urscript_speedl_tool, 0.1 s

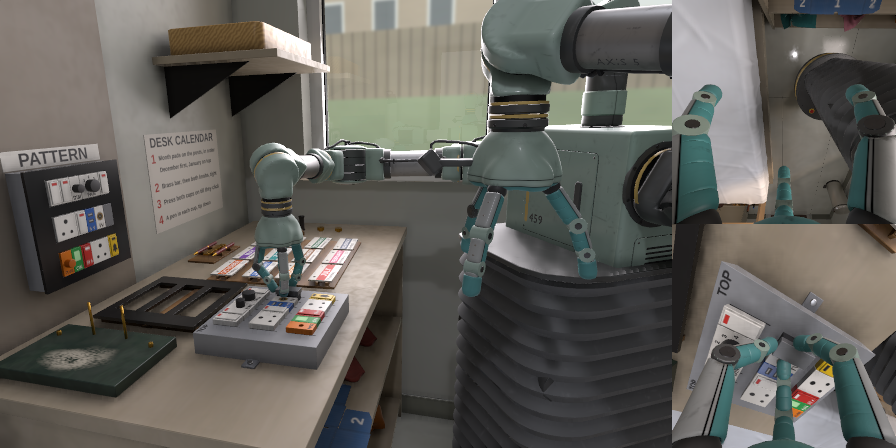R -118 332 815, 0 100 0, 97 0 -26, 23, tips 0 -17 146, 18 10 146, -18 10 146. L 192 170 471, 0 100 0, -26 0 97, 142, tips 0 82 147, 71 -41 147, -71 -41 147. Base. Camera 398, -1 24 97, 100 3 0

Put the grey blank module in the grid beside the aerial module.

speedl(in_tool([0.000, 0.000, 0.000, 0.00, 0.00, 0.00]), a=5) # right
rq_move(207) # right
set_thumb([0.000, -0.026, 0.005]) # right
set_index([0.017, 0.002, 0.006]) # right
set_middle([-0.013, 0.010, 0.002]) # right
speedl(in_tool([0.000, 0.000, 0.000, 0.00, 0.00, 0.00]), a=5) # left
rq_move(0) # left
set_thumb([0.000, 0.000, 0.000]) # left
set_index([0.000, 0.000, 0.000]) # left
set_middle([0.000, 0.000, 0.000]) # left
set_base([0.000, 0.000, 0.00])
